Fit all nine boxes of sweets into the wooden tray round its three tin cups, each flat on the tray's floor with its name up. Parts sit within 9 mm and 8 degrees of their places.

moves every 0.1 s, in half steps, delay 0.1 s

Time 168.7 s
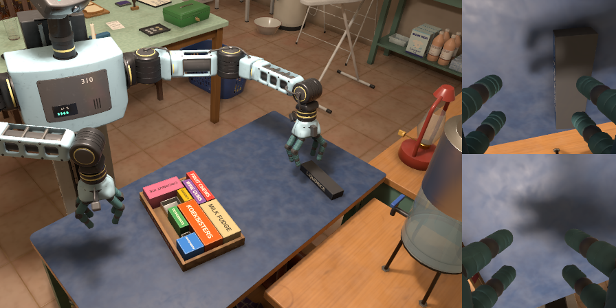C538 R429698434500600500404500473043t518470631i519530631m481530631r481470631e352638440 L574705515511597479589499545062t519539631i519461631m481461631r481539631e507656573

L535498538
L515498517500496500500
L503498505
hold
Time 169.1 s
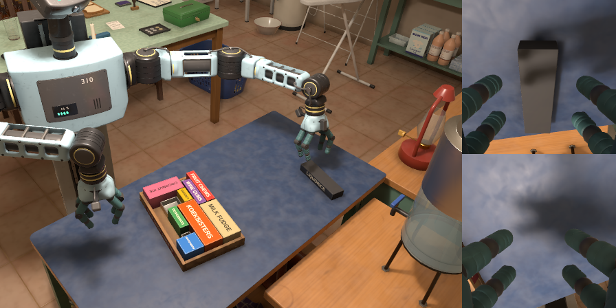C538 R429698434500600500404500473043t518470631i519530631m481530631r481470631e352638440 L579705519512597479587500549062t519539631i519461631m481461631r481539631e507656572

hold
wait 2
Re503500501 Le500492496
L496496497
hold
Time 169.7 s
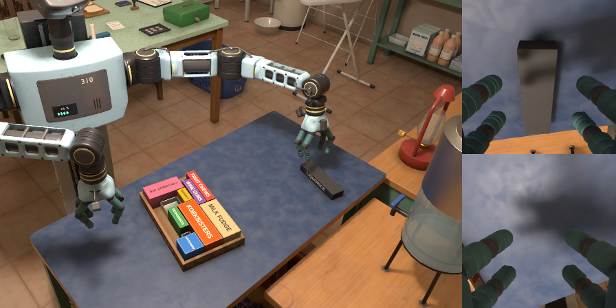C538 R429698434500600500404500473043t518470631i519530631m481530631r481470631e352638440 L579705519512597479587500549062t519539631i519461631m481461631r481539631e507655572

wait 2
L496498502
hold
L496500502t500503500i500497500m500497500r500503500
L496518502
